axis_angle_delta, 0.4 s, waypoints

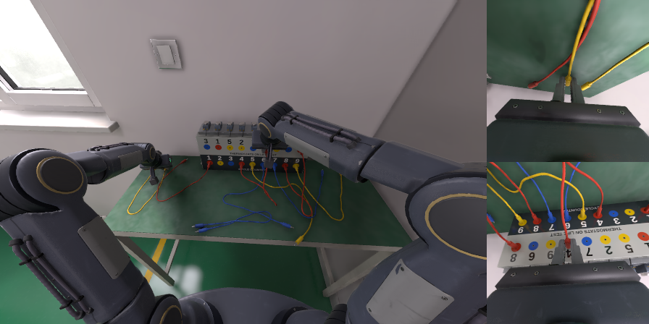R 544 -48 969, 57 1 -82, 0 100 1, 10. L 585 407 816, 56 14 -82, -24 97 0, 10. Base. Camera 56 6 1334, 75 5 -66, 6 -100 0

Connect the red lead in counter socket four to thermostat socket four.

right position: 2.1 0.1 -2.6; rotation: -0.08 -0.57 0.82 0.3; gripper: 0.0
left position: 0.0 0.0 -0.2; rotation: -0.38 0.68 -0.62 0.1; gripper: 0.0
base: 0.0 0.0 0.0
